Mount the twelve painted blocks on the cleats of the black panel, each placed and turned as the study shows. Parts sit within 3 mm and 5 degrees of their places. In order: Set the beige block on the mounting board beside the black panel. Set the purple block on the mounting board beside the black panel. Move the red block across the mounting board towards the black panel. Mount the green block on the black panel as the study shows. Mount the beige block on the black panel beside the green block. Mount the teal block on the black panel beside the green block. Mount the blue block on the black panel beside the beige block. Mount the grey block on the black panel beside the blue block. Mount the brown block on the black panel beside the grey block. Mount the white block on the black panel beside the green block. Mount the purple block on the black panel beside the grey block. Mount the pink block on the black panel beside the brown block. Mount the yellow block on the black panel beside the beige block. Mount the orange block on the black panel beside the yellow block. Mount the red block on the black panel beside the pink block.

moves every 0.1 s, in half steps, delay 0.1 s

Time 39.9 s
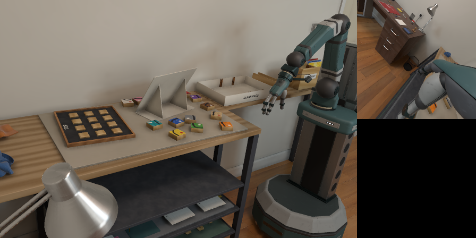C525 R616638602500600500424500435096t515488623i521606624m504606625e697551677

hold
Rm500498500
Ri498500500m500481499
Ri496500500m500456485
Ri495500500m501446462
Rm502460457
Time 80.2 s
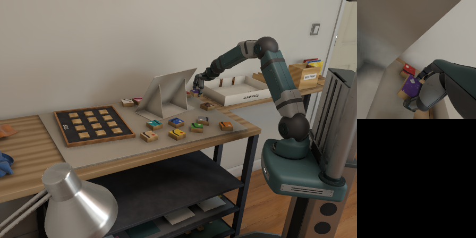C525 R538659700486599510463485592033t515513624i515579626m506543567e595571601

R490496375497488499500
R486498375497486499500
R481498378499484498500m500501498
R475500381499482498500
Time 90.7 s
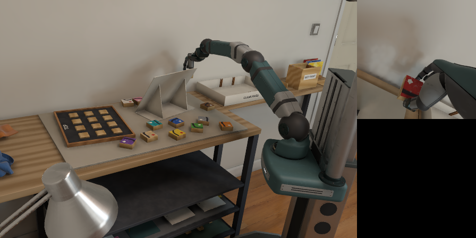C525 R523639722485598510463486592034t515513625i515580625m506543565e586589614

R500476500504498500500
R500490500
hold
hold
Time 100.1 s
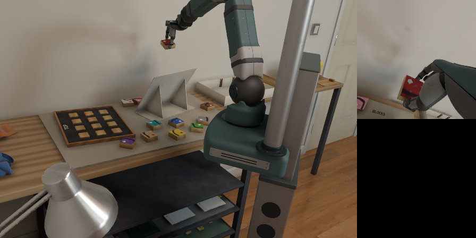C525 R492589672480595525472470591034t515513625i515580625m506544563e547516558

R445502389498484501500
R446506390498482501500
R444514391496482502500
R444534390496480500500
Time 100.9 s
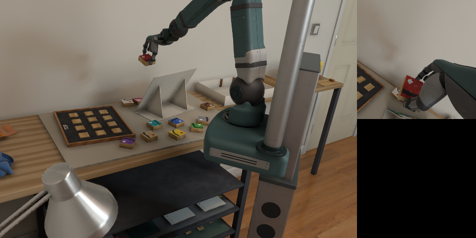C525 R472598628473595518451471582034t515513625i515580625m506544563e549509539

R443588388490476494500
R443588388490476494500
R441588389492476493500
R441588389491474491500
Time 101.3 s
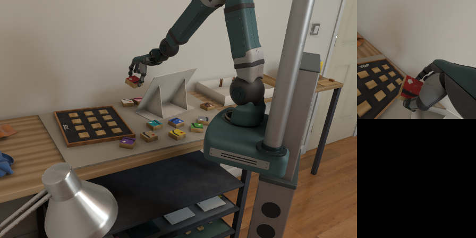C525 R460619601474596507435478573034t515513625i515580625m506544563e541511541

R442588386490474490500
R443588388490474490500
R441588389491474487500
R442588391491474487500
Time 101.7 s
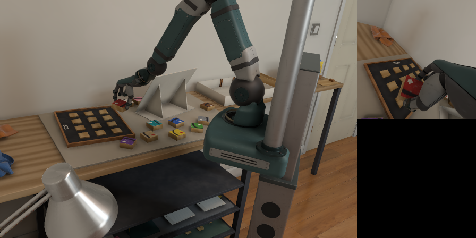C525 R450635581480598498423486562034t515513625i515580625m506544563e527517542

R447584397493476488500
R460564419494482489500
R474544448495490491500
R485522474
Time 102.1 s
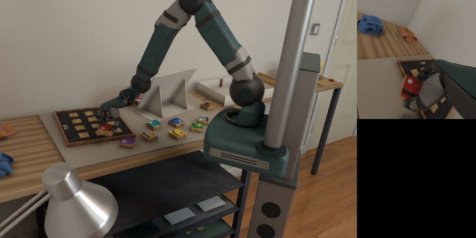C525 R439654558491599490412497547034t515513625i515580625m506544563e511526540

R493508488499498498500
hold
R499500498
hold
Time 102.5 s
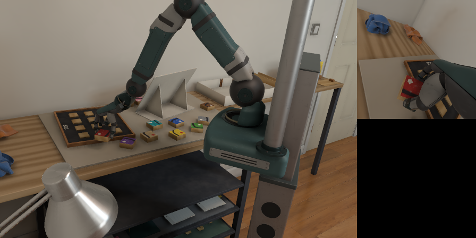C525 R438657554494599488411500545034t515513625i515580625m506544563e509528539

R500510496
R499524489500498500500
R496546484500496500500
R496560484500496500500
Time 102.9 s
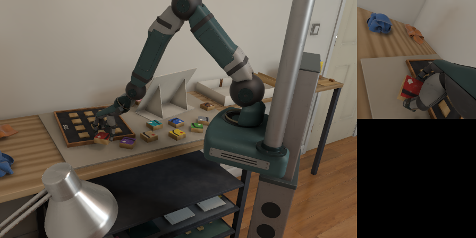C525 R438661553494599488410500544034t515513625i515580625m506544563e507530539

R496548489
R499528494t499508499i501492499
R502510499500500500500t500503500i500497500
Rt500499500i500501500
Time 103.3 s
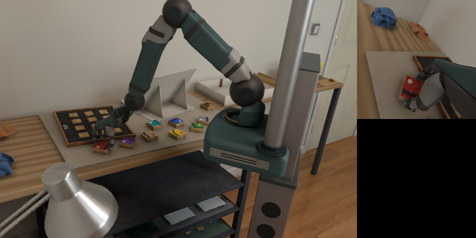C525 R437670551494599488410500543034t515513624i515580625m506544563e500536540

R500500500t500497500i500503500
Rt500495500i500505500
Rt500494500i500506500m500499505
Rt500496500i500504500m500500506
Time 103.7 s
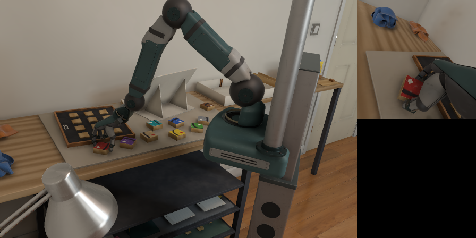C525 R437670551494599488410500543041t515509625i515585625m506544563e500537540

Rm500500506
Rm500500506
Rm500500505
hold
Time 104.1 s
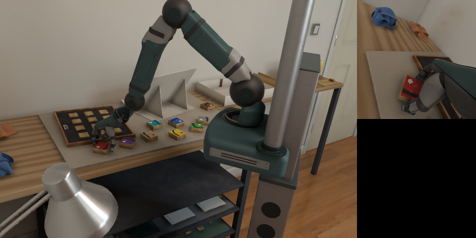C525 R437670551494599488410500543045t515506624i515587625m506544572e500537540

hold
R500482500
R505464502501498497500
R523454504506488490500
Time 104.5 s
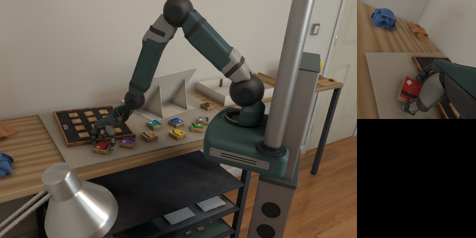C525 R437667551495599488409500543045t515506624i515587625m506544574e501535539

R541452507513478482500
R565468514520464471500
R586490519524452464500
R591500525522446461500
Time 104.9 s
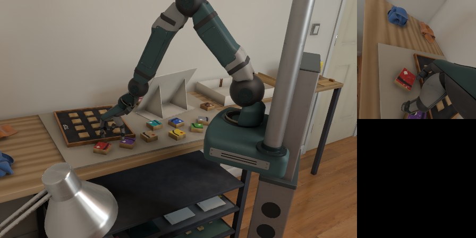C525 R446660553509600497404509528045t515506625i515587625m506544574e510527538

R594502530518444458500
R594502533513442458500
R592502538508442461500
R592504543504444461500
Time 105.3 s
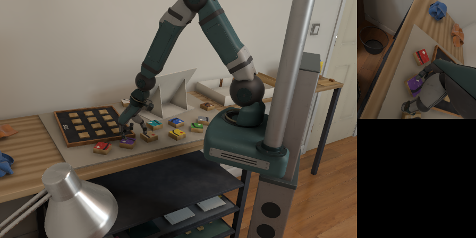C525 R470659561535591523409539486045t515506625i515587625m506544574e516523540

R591504545499446464500
R590502551493448467500
R587502555487450468500
R585502558482452471500
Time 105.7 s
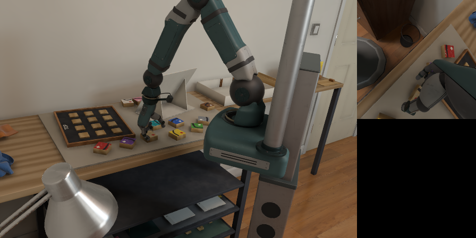C525 R490660571545581538434559453045t515506625i515587625m506544574e519522546

R581500560478454476500
R580500563472458479500
R577500565468462483500
R574500569465464490500
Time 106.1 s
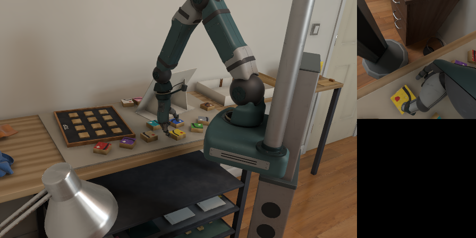C525 R508659585545580539465557426045t515506625i515588625m506544574e523524557

R571500570462466494500
R568500574459468500500
R566500578457470505500
R559500575460474511500
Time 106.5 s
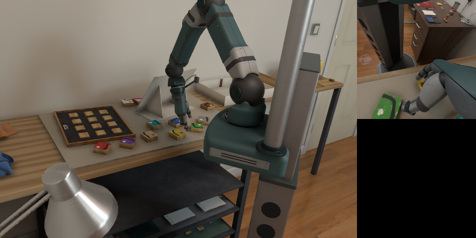C525 R524659601538589525487532406045t515506625i515588625m506544574e530530572

R548502567466478512500
R529508544476486511500
R512510521489492506500
R499506507496496502500
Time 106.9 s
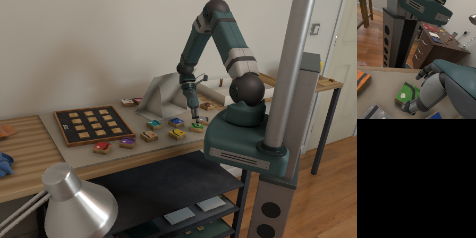C525 R534660612528596509499509400045t515506625i515588625m506544574e537539585

hold
R497502499
hold
R499502498
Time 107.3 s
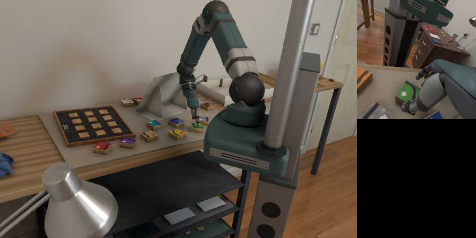C525 R533661613527596508500508400045t515506625i515588625m506544574e537540586

R498516496500504496500
R498532496501508493500
R499536498
R500532500t500504500i500495500
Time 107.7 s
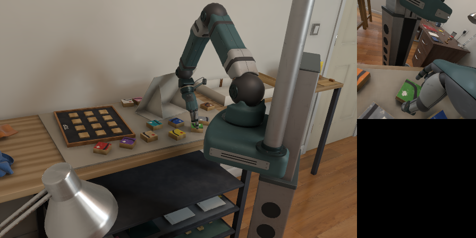C525 R533666612531595507497509400045t515506625i515588625m506544574e535543587

R500524500
R500516500500500500500t500504500i500495500
R500508500t500503500i500495500
Rt500503500i500495500
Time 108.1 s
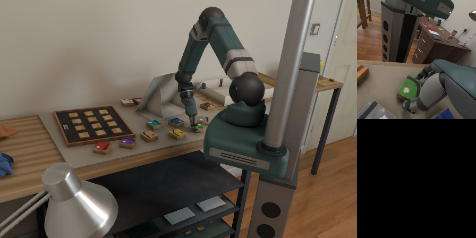C525 R533670612531595507497509400038t515510625i515582625m506544574e534547590

R500500500t500503500i500495500
Rt500499500i500499500
Rt500503500i500496500
Rt501508499i501493499m500500497
R500496500t501511499i501490499
R497482499m500500497
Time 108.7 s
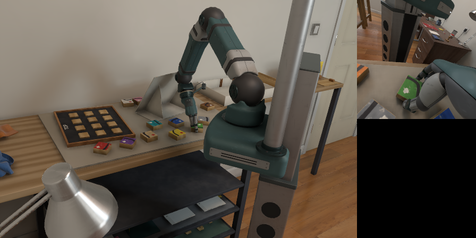C525 R533670612531595507497509400035t515511625i515578626m506544574e534547590

R492466498504502498500t501512499i501488498m500500497
R470450491514508492500m500500497
R443444488523514487500m500500497
R416462485532522484500
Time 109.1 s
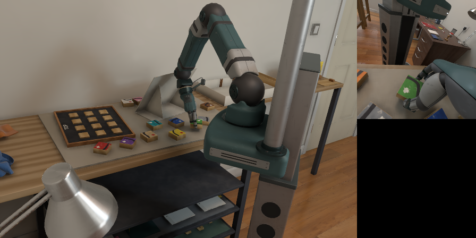C525 R530664612533594511495513401033t515512624i515577625m506544569e534542585

R400484484538530486500t500511499i501489499m500500497
R395498487540536489500
R395502492540542494500t500512499m500500497
R398502497538546499500
